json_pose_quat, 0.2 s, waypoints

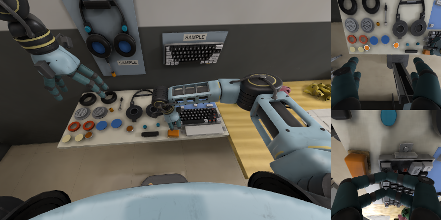R 405 -88 33, 0 -36 -93, 100 -1 0, 0, tips 19 -6 108, 19 7 109, -19 6 109, -19 -7 109. L 396 240 302, 0 0 -100, 0 -100 0, 112, tips 19 66 131, 19 -66 131, -19 -66 131, -19 66 131. Camera 126 -4 557, 57 -5 -82, -8 -100 0
{"right": {"position": [0.405, -0.088, 0.033], "rotation": [0.128, 0.699, 0.692, -0.130], "gripper": 0.000, "thumb": [0.019, -0.006, 0.108], "index": [0.019, 0.007, 0.109], "middle": [-0.019, 0.006, 0.109], "ring": [-0.019, -0.007, 0.109]}, "left": {"position": [0.396, 0.240, 0.302], "rotation": [0.000, 1.000, 0.001, -0.001], "gripper": 0.112, "thumb": [0.019, 0.066, 0.131], "index": [0.019, -0.066, 0.131], "middle": [-0.019, -0.066, 0.131], "ring": [-0.019, 0.066, 0.131]}}

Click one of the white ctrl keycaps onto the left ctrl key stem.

{"right": {"position": [0.404, -0.090, 0.021], "thumb": [0.019, -0.004, 0.107], "index": [0.019, 0.004, 0.108], "middle": [-0.019, 0.003, 0.107], "ring": [-0.019, -0.004, 0.108]}, "left": {"position": [0.395, 0.240, 0.302]}}
